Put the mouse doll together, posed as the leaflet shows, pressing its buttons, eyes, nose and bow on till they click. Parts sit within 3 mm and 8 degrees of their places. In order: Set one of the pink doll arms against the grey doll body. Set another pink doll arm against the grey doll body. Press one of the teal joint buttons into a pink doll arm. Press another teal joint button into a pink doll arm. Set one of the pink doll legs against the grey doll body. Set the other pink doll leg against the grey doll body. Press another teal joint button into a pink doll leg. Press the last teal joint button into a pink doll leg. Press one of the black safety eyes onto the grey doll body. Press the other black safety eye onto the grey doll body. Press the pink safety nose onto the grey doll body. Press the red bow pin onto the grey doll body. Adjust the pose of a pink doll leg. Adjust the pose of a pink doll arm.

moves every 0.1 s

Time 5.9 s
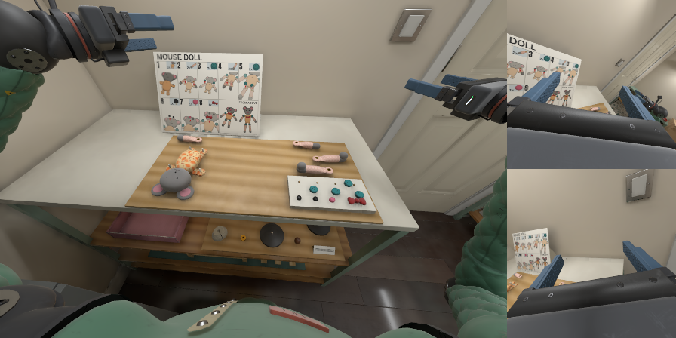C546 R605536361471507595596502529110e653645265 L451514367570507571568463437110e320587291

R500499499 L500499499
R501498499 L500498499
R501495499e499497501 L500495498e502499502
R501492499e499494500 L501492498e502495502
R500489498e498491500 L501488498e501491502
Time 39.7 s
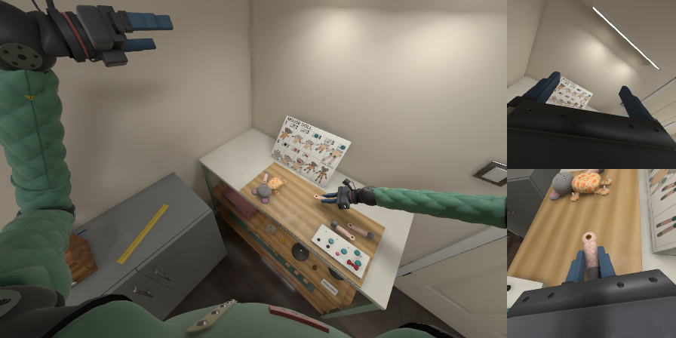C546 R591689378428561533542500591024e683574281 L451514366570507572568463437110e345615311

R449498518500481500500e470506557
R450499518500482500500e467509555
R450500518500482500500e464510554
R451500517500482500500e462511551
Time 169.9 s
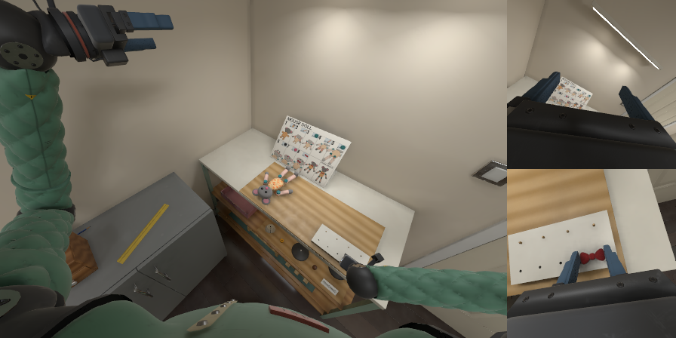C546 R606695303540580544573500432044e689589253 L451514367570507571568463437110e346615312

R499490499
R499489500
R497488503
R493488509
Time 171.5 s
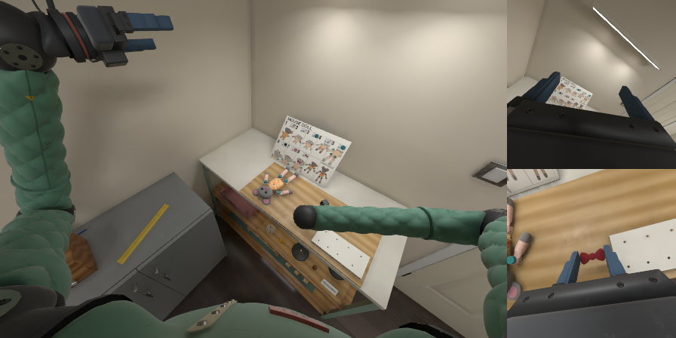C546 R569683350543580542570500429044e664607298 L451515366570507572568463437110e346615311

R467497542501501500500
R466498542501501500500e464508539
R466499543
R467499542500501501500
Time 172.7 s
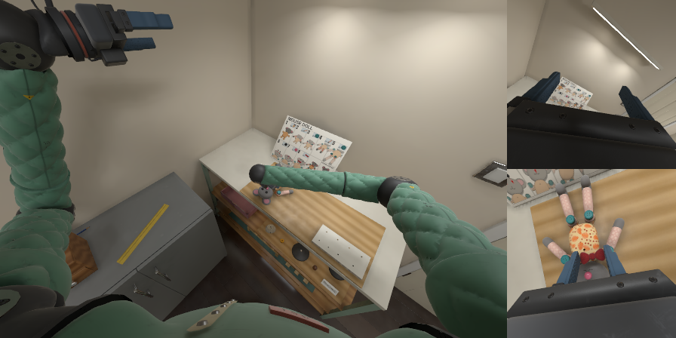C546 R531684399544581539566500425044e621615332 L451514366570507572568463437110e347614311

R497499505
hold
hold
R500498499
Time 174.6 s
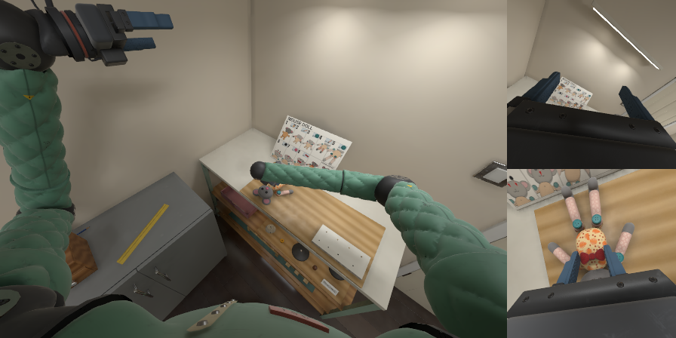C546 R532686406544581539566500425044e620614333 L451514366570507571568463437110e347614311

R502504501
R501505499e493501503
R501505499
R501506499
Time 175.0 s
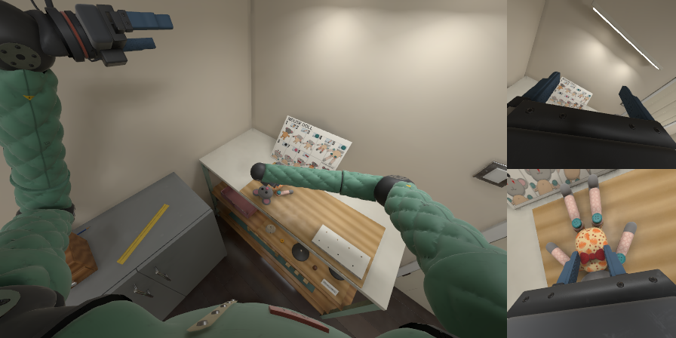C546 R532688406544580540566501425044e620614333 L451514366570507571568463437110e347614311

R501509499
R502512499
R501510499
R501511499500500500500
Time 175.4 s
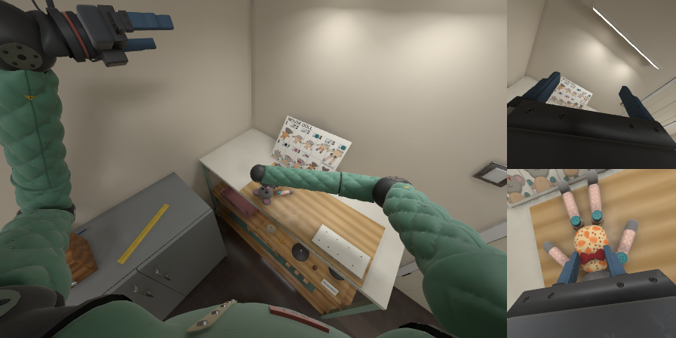C546 R532691407545580540566500425044e619616333 L451514366570507571568463437110e347614312

hold
R501504499
R502498499
R502495499
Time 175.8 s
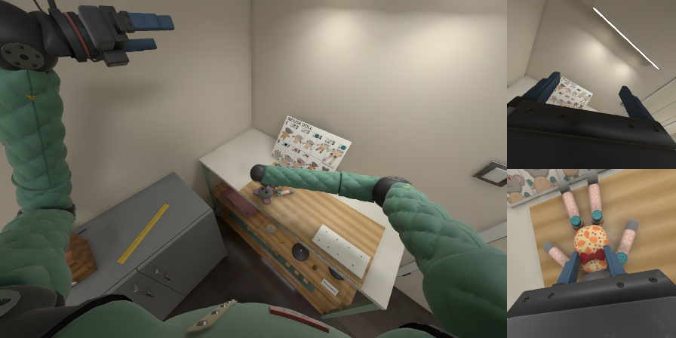C546 R532690406545580540566500425044e619615333 L451515367570507571568463437110e347615311

R501493499
hold
R500495497
hold
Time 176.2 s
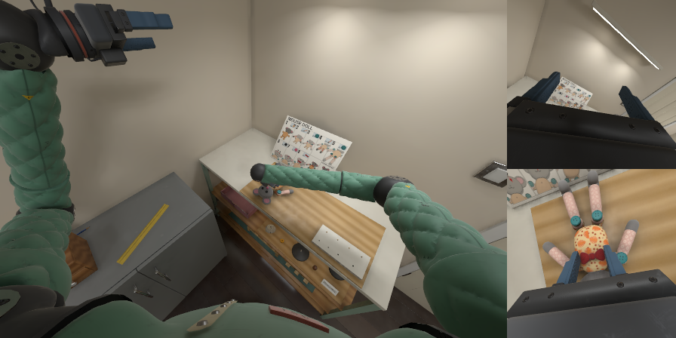C546 R532689406545580540566500425044e619615333 L451514365570507571568463437110e346614311

R501498499
hold
hold
hold
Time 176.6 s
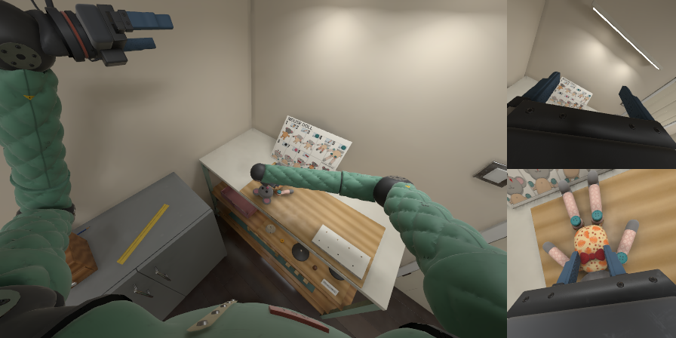C546 R532689406545580540566500425044e619615332 L451514366570507571568463437110e347614311

hold
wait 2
R501501499
R501503499500500500515
hold
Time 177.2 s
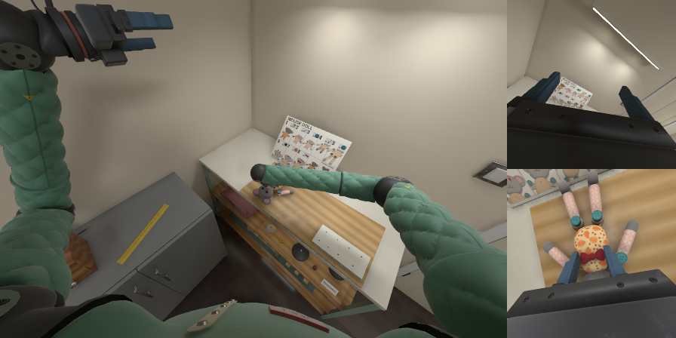C546 R532690406545580539566500425045e619615332 L451514366570507571568463437110e347614311

hold
hold
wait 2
R501497499
R502494500
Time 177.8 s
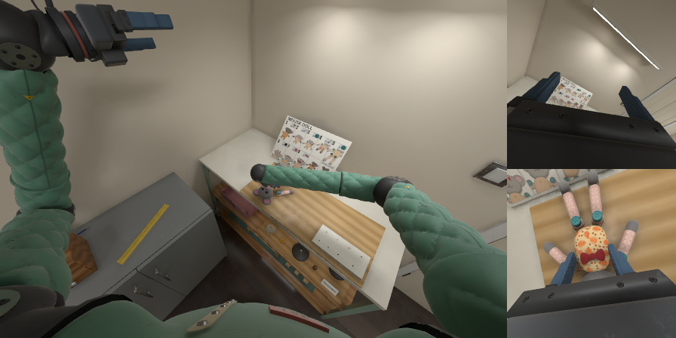C546 R532690406545580540566500425059e619615332 L451514366570507571568463437110e347614311

R507491502501501500500
R513490505501502499486
R523491511502502498500
R532494516503503497500
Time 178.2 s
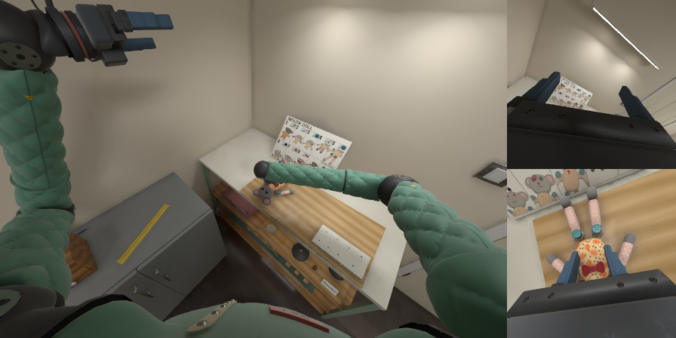C546 R539686410547579540564500423045e622613332 L451514366570507571568463437110e347614311

R538498518503503497500
R540500520503503496500
R537502518503503496500e506493500
R530503515502503497500
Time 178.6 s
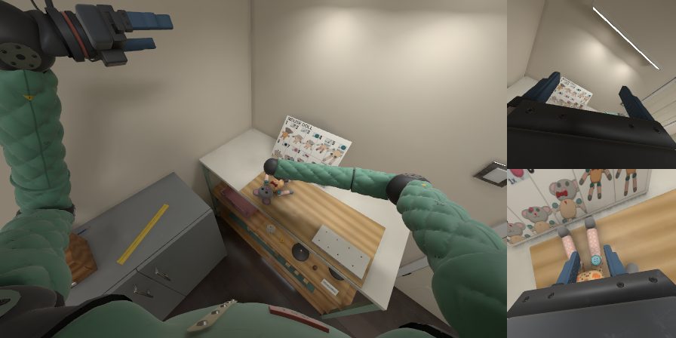C546 R554687418553574541561500421045e627610331 L451514366570507571568463437110e346614311

R522503510
R513503505501501499500
R507501502
hold
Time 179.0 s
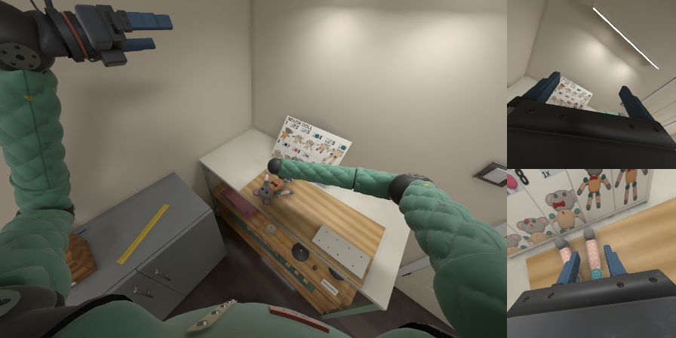C546 R559689420555573540560500420045e629609330 L451514366570507571568463437110e346614310

hold
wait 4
R505505503
R509511506
R509518504
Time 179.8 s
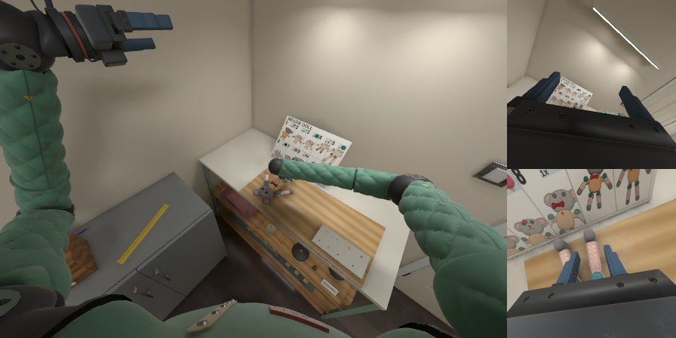C546 R560691422555573541560500420045e629610330 L451514366570507571568463437110e346614311

R504521501
R501517499
R501509500
hold
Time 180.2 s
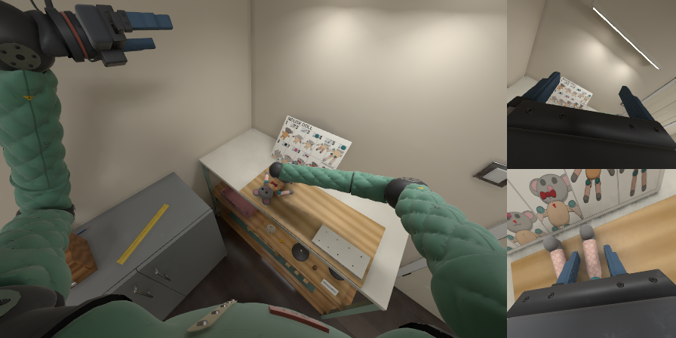C546 R562698422555573540560500420045e627613329 L451514366570507571568463437110e346614310

R500500499
R500499498500500500460
R501499499500500500460
R501499499500500500460
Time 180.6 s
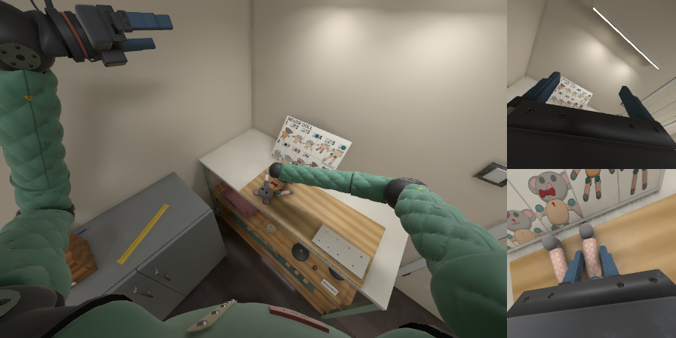C546 R561699422555573540560500420026e627613329 L451514366570507571568463437110e346614311

R501499499501500500490
R500499499501500500490
R500499499500500500490
hold
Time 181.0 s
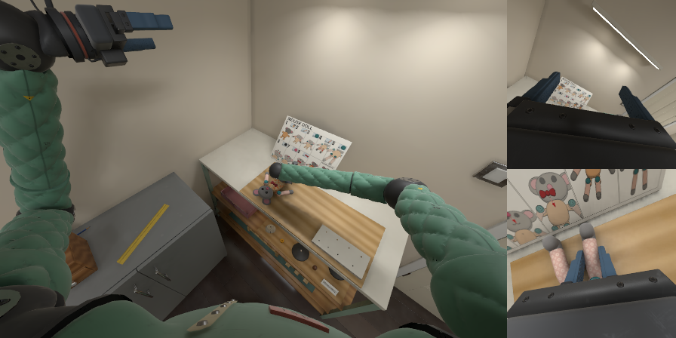C546 R561699422555573541560500420026e627613329 L451514366570507571568463437110e346614311

hold
hold
R501499499
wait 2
R501499498500502500500
R502499498500503500500
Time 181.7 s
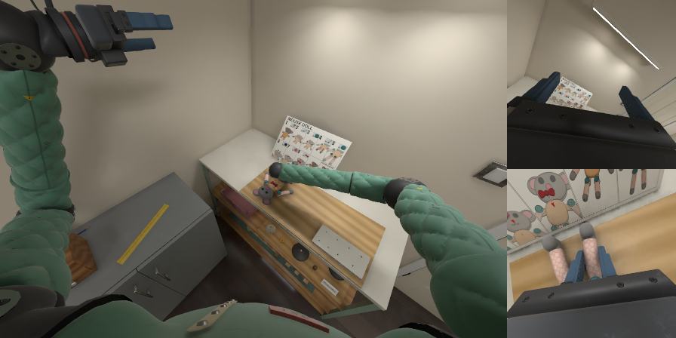C546 R561699422555573540558500419026e626614329 L451514366570507571568463437110e346614311

R502499498500504500500
R502499497501504500500
hold
R501499498500501500500
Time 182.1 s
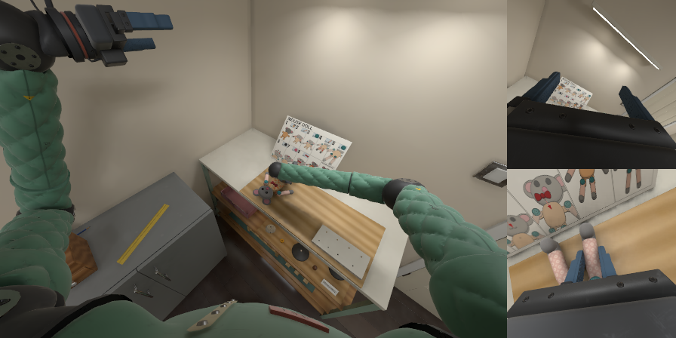C546 R562699422557573538555500416026e626614329 L451514366570507571568463437110e346614311

hold
R501499499
R501499499500500500515
hold
hold
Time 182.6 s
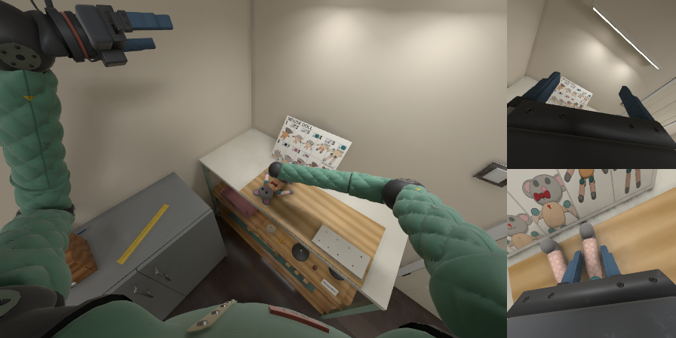C546 R562699422557573537555500416041e625614329 L451514366570507571568463437110e346614311

hold
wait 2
R501495499
R501492499
R500487499500498500500
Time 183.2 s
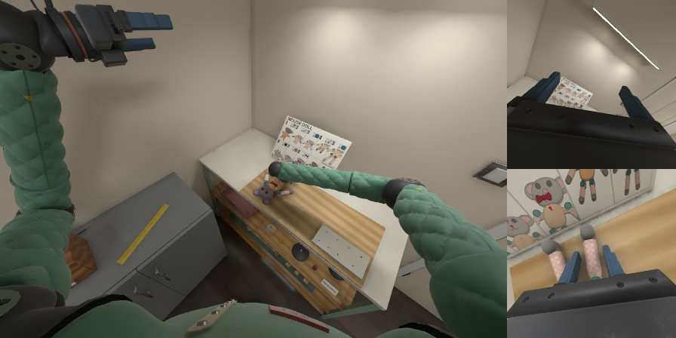C546 R562698422557573537555500416041e626614329 L451514366570507571568463437110e346614311

R497484500500495500500
R492481500500491500500
R486480501501487500500
R479481501501484500500e501487507
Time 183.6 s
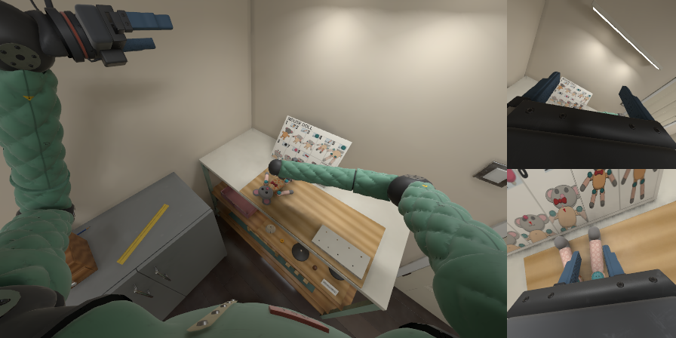C546 R559692422553573542562500422041e629610330 L451514366570507571568463437110e346614310

R473484501500482500500
R468487501500481500500
R465492500500481500500
R464496500500480501500
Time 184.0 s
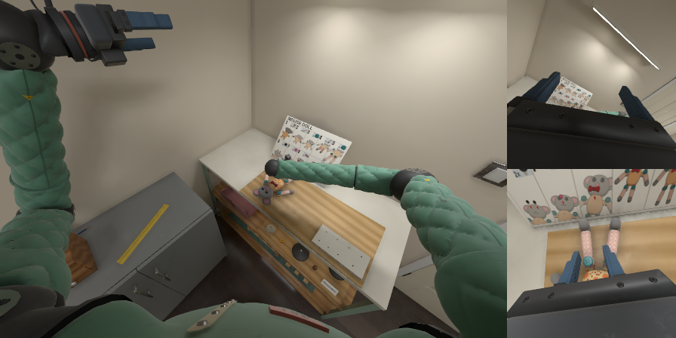C546 R545686423539573556583500444041e628605333 L451514366570507571568463437110e346614311

R465499501500480501500
R465502501500480500500
R465505499500481500500
R469507499500483501500e488500507
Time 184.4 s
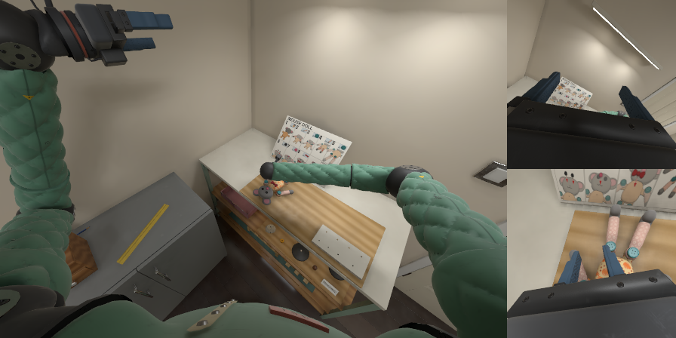C546 R530687423522573565595499468041e625604335 L451514366570507571568463437110e346614311

R473508499500485501500e488500507
R482506499500489500500
R490504499500493500500
R496501499501496501500
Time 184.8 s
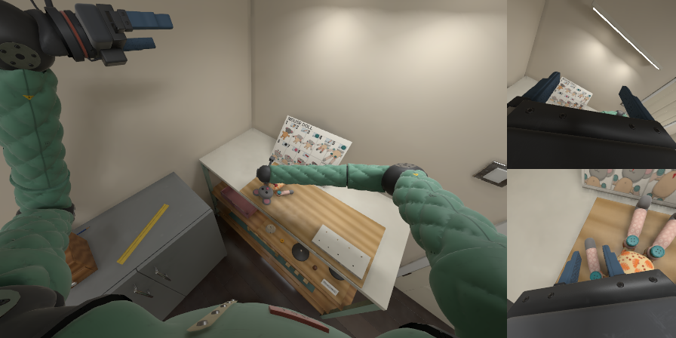C546 R522690423511573567599499485041e623604336 L451514366570507571568463437110e347614311

hold
R501499499500500500500
hold
R500498499
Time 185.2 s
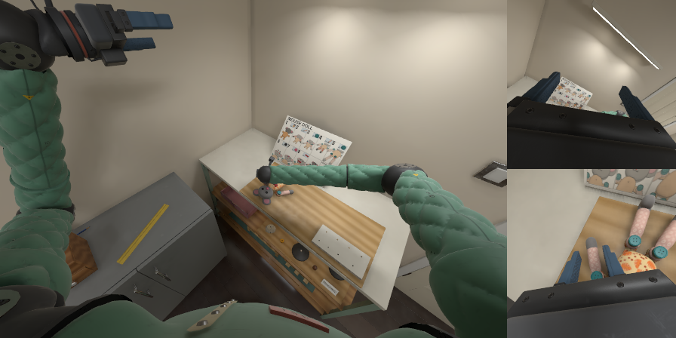C546 R521690423510573568599500486041e623604336 L451514366570507571568463437110e346614311

hold
hold
R502502503
R502506507
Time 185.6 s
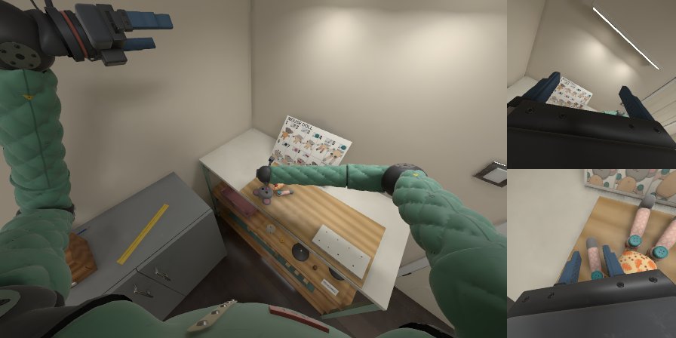C546 R521691424510573568599500486041e623604336 L451514366570507571568463437110e346614311

R502513506
R501518502500501501500
R501516499
R501508498500500500500
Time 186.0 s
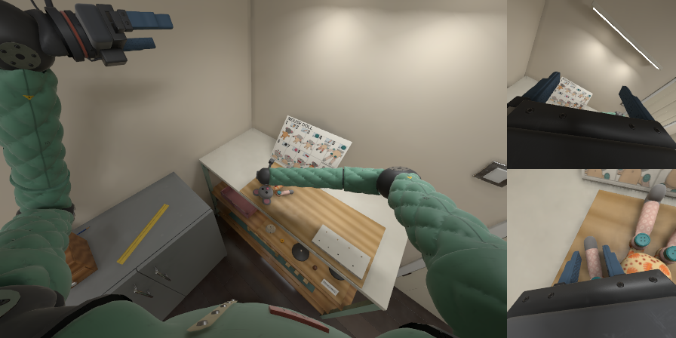C546 R522697426510573567599500485041e620608336 L451514366570507571568463437110e346614311

R501502499
hold
hold
R501499499500500500460
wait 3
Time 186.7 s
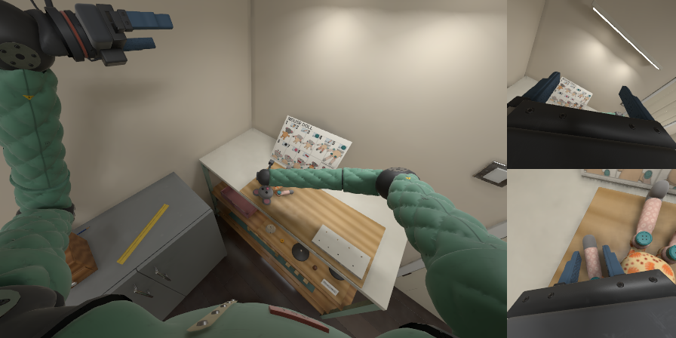C546 R522699426510573567599500485041e620608336 L451514366570507571568463437110e346614311

hold
hold
hold
hold
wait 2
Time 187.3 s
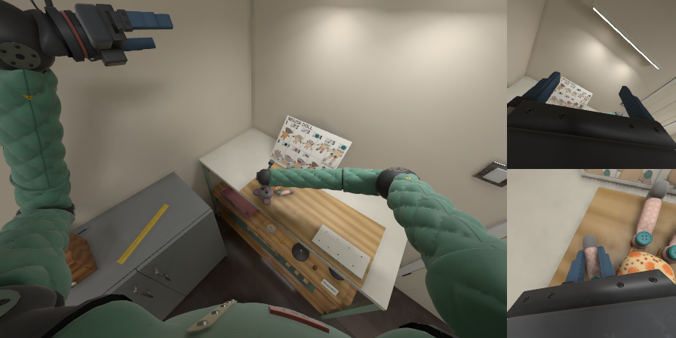C546 R522699426510573567599500485024e620608336 L451514366570507571568463437110e346614311

R501498499500502500500
R502498499500504500500
R503498499500504500500
R503498498500504500500
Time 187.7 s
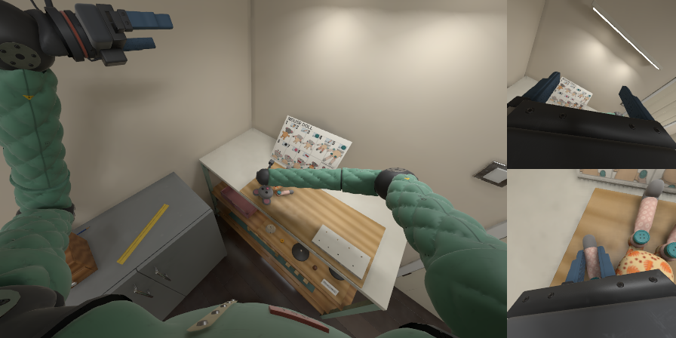C546 R522699426513573567598500481024e619609336 L451514366570507571568463437110e347614311

R503498498500504500500
R502499498500504500500
R501499499501503500500
hold
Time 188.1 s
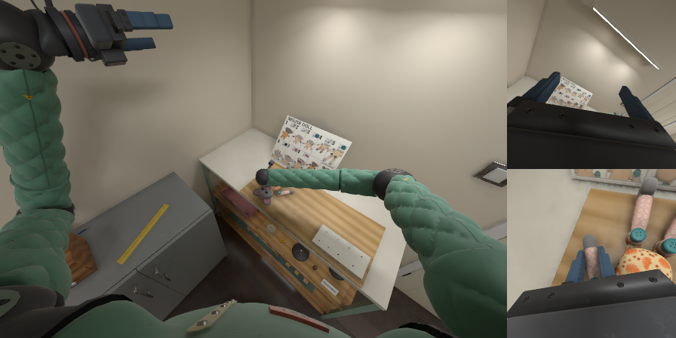C546 R523699426516573566597500476024e618610336 L451514366570507571568463437110e346614311

R501498499
hold
R501498499500500500515
hold
hold
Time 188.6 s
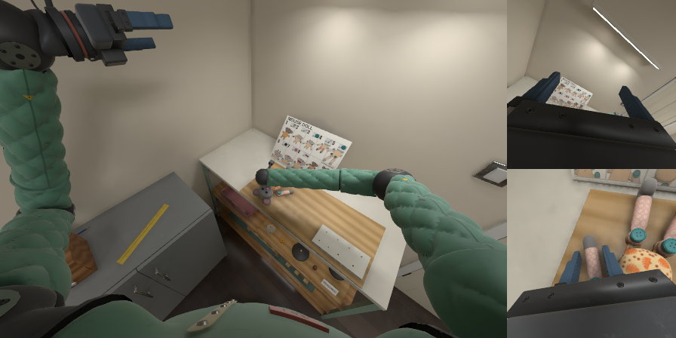C546 R523699426517573566597500476039e618610336 L451514366570507571568463437110e346614311

hold
hold
R501499499
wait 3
R501495498
R501491498
R501484499
